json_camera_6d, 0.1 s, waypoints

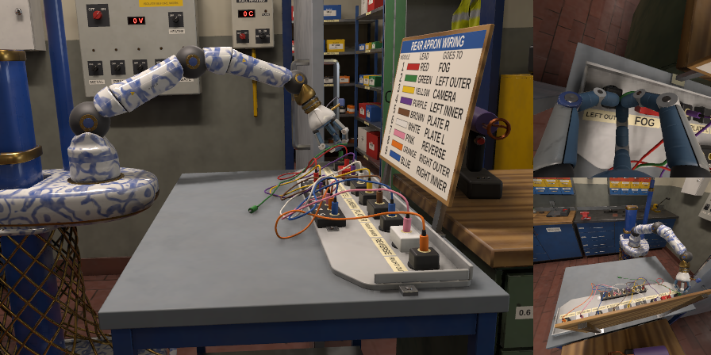R 235 -93 1577, 58 81 6, -20 21 -96, 3, tips 0 -13 134, 7 3 134, -6 4 133. Base. Camera 1203, -3 -97 -22
{"arm": {"position": [0.235, -0.093, 1.577], "rotation": [0.793, -0.539, -0.285, -0.198, 0.215, -0.957], "gripper": 0.003, "thumb": [0.000, -0.013, 0.134], "index": [0.007, 0.003, 0.134], "middle": [-0.006, 0.004, 0.133]}, "base": [0.000, 0.000, 0.000]}

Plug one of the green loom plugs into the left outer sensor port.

{"arm": {"position": [0.235, -0.087, 1.579], "rotation": [0.792, -0.539, -0.285, -0.198, 0.214, -0.957], "gripper": 0.000, "thumb": [0.000, -0.004, 0.128], "index": [-0.005, -0.003, 0.124], "middle": [0.003, -0.002, 0.125]}, "base": [0.000, 0.000, -0.001]}
